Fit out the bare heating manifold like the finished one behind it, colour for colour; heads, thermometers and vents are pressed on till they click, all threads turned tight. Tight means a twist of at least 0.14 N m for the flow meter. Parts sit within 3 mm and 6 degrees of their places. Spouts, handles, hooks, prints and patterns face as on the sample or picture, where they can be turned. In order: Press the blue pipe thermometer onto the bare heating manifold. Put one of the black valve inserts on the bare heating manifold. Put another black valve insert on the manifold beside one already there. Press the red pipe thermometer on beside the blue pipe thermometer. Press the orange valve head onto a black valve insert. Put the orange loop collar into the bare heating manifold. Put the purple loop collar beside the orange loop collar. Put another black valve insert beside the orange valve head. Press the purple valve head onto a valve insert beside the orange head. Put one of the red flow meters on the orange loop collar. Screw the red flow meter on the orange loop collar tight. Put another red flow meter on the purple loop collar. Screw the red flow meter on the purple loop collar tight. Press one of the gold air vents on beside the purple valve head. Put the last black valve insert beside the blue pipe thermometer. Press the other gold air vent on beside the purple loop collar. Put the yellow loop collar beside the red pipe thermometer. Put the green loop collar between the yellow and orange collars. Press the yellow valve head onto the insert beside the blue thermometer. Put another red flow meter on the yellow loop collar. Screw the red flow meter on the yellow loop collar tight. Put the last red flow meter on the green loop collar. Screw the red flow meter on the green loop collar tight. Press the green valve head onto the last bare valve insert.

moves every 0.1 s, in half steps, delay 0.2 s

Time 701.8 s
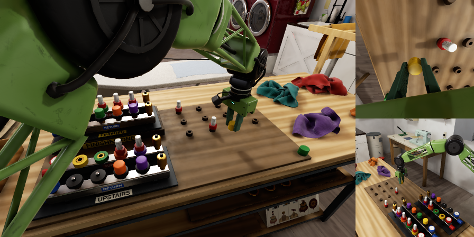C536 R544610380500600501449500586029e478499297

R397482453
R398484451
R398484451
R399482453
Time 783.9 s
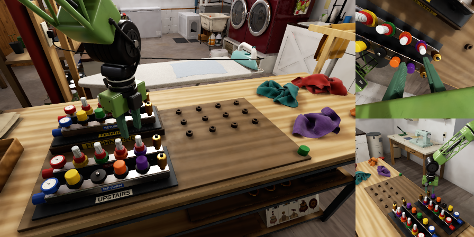C536 R469589352501600499553500585040e436454268

R609516512500492500500
R609516512500494500500
R609518512500494500500
R609520512502492499500
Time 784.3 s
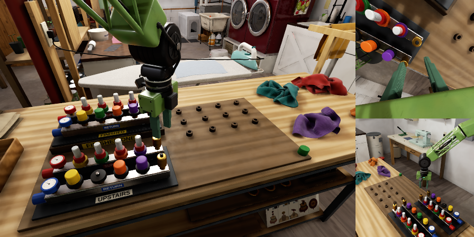C536 R494592355500600499548500588044e452461274

R608518510502492499500
R608516510500494500500
R609518512499494498500
R609518512501494497500
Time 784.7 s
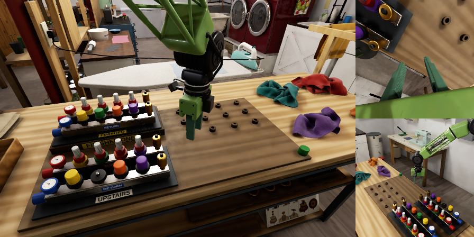C536 R515595357500600500544500590044e463466278

R608518510502494499500
R610518510500494500500
R609518512500492500500
R609518512500492500500
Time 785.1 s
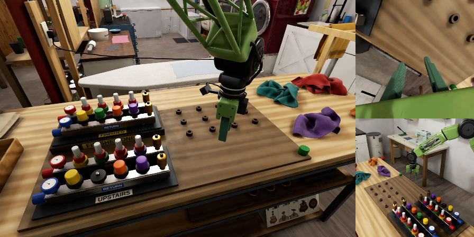C536 R541599359500600500539500592044e481478283

R608516510502494499500
R609518512501494497500
R608518510499494498500
R609518512500492500500
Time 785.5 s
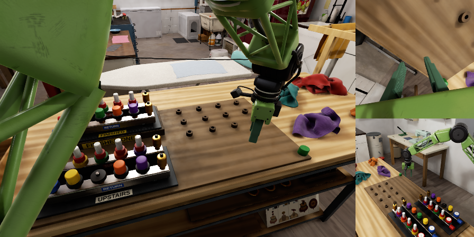C536 R562603362500600500535500594044e492487286

R609518512502492499500
R609518512502494499500
R607520513500494500500
R603526510500494500500
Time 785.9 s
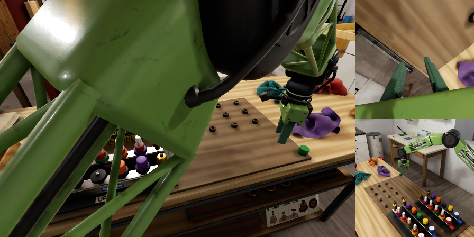C536 R586606364500600500530500596044e508502290

R592532508501496497500
R559536506501498497500
R524536505
R505524502
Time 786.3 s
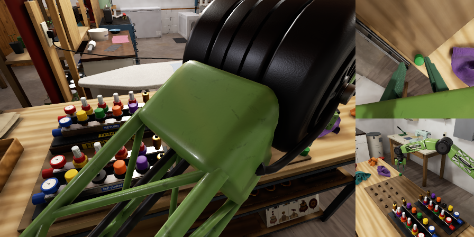C536 R608612366499600500526500597044e523521294

R500514500
hold
R500502500
hold
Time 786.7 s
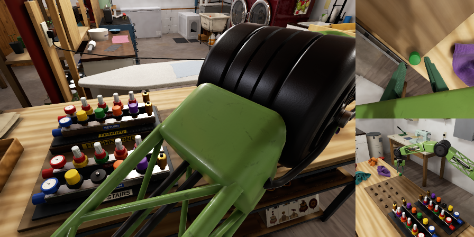C536 R611617367500600500525500597044e525525295

hold
R498520501
R498538501
R500540500
R500528500
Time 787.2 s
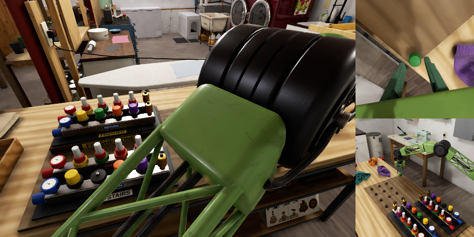C536 R610620367500600500525500597044e525526295

R500518500
R500514500
hold
hold
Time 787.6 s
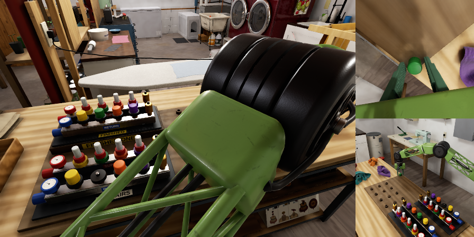C536 R611626367500600500525500597044e526528296

R500500500500498500475
hold
hold
hold
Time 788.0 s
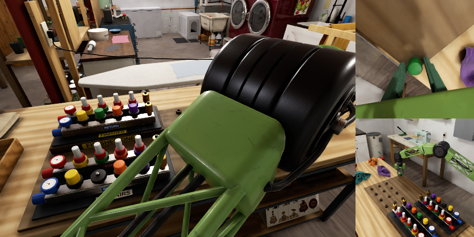C536 R611627367500600500525500597036e526528296

hold
hold
hold
R500492500
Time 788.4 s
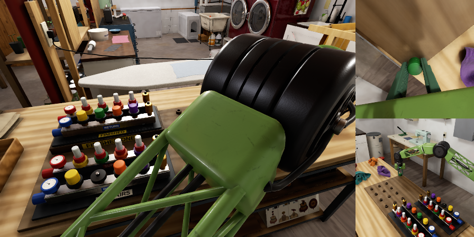C536 R611627367500600500525500597029e526528296

R496482500
R469470493
R438462486
R413462481
R400472478
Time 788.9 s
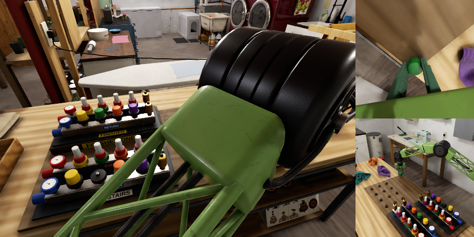C536 R608624366500600500525500597029e524524295

R396476477
R395476476
R395478476
R393478476
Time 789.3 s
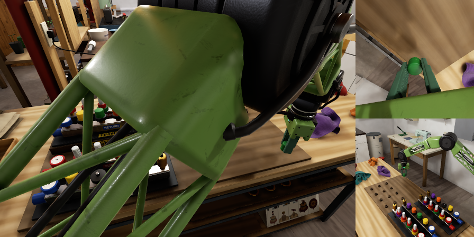C536 R588617362501600500525499597029e510504291

R393478476
R396478477
R396478477
R396478477
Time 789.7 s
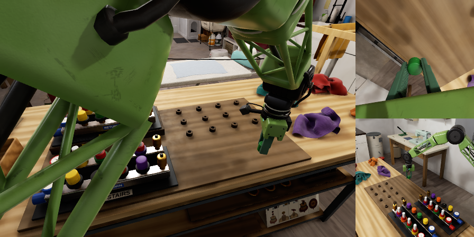C536 R565612357501600500525499597029e496489286

R394478478
R396478477
R395478476
R395478476
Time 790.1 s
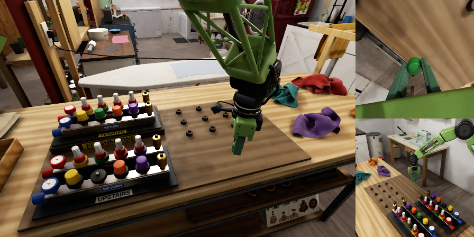C536 R542608352501600500525500597029e481476281

R396478477
R396480477
R396480477
R396478477
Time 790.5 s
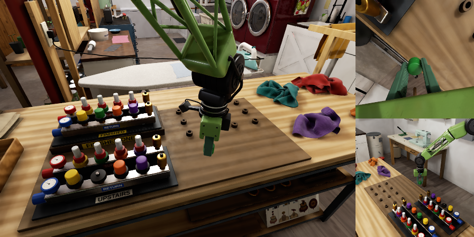C536 R519603346501600500525500597029e466466274

R396478477
R395478476
R396478477
R396478477
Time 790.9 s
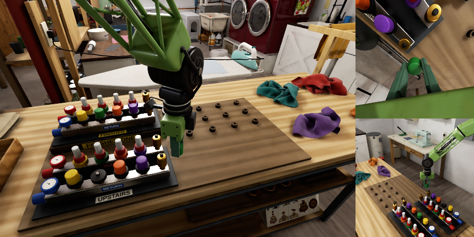C536 R494598341501600500525500597029e449456266

R396480477
R395480476
R393484476
R396494477
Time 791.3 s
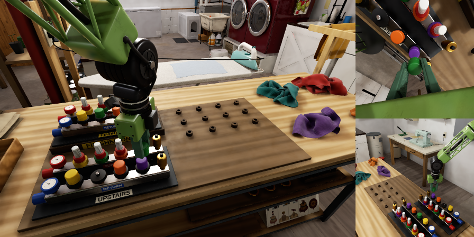C536 R474594336501600500525500597029e439451260

R406518480
R420540483
R451550490
R481546497
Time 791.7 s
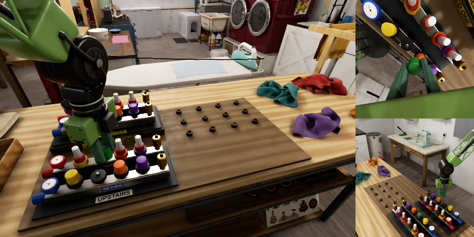C536 R452593331501600500525500597029e428448254

R500532500
R500516500
R500504500
R501502502
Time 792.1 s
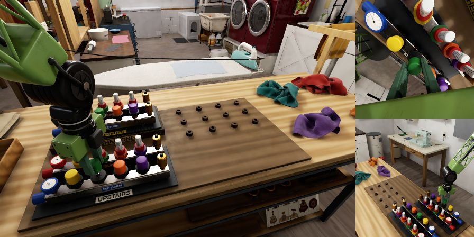C536 R445603330500600500525500597029e427450260

hold
R500500500
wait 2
R498504501
R498510501
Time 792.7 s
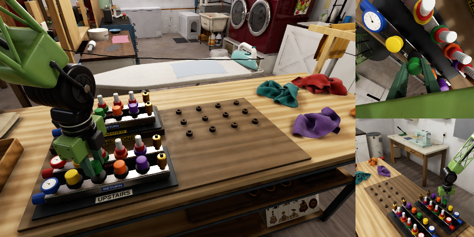C536 R445604330500600500525500597029e427450260

R499514503
R500514500
R500516500
R500520500
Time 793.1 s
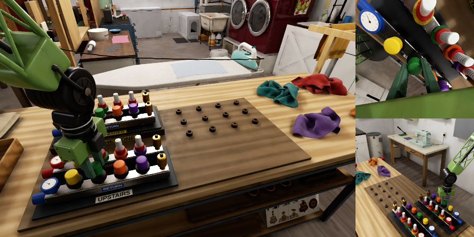C536 R445606330500600500525500597029e427451262

R500524500
R498520501
R498520501
hold
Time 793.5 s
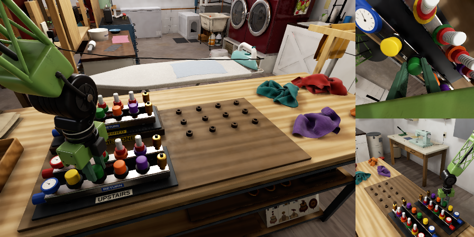C536 R445608330500600500525500597029e428452264

hold
R500514500
R500508500
R500506500
R500504500500500500510
hold
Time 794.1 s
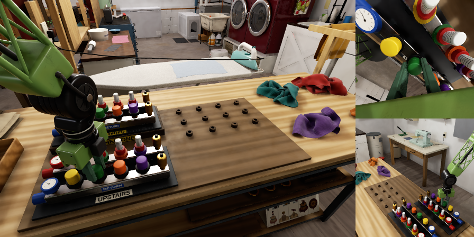C536 R445608330500600500525500597029e428452264

hold
hold
R500494500
R500472500
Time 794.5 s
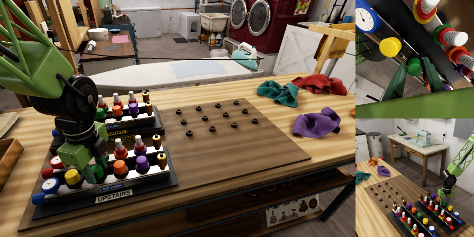C536 R445609330500600500525500597040e428452265

R499446498500500500535
R497426488
R495420476
R488426455
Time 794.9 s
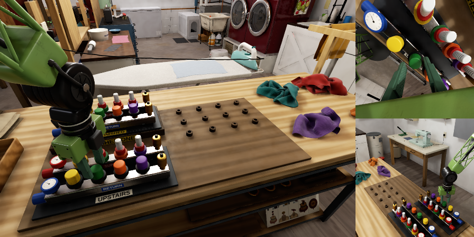C536 R445601329500600500525500597046e427450260

R483440438
R481454426
R478464420
R478476420
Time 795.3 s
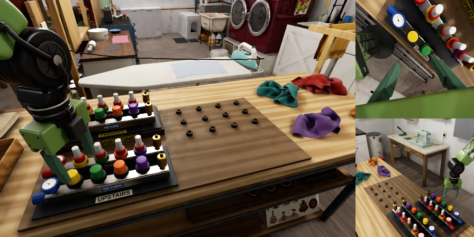C536 R442586319500600500525500597075e422443241

R479482427
R483488442
R490494459
R496498480
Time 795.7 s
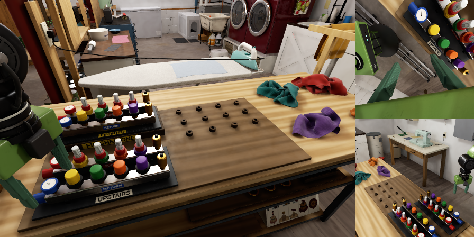C536 R438581302500600501525499597075e417439222

hold
hold
R500502500
hold
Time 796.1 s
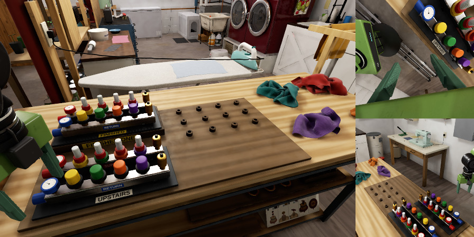C536 R437580298500600500525500597075e415438217

hold
hold
hold
hold
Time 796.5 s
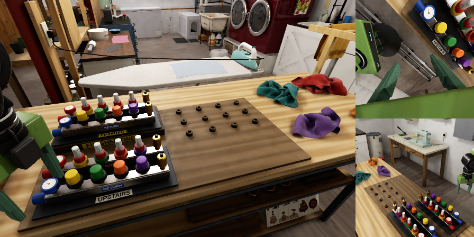C536 R437581298500600500525500597075e415438217

hold
hold
hold
hold
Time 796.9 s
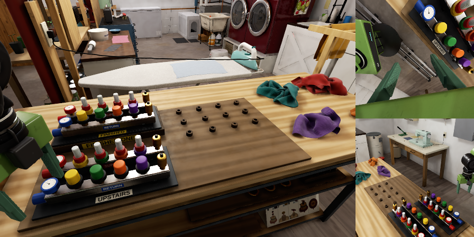C536 R437581298500600500525500597075e415438217

done
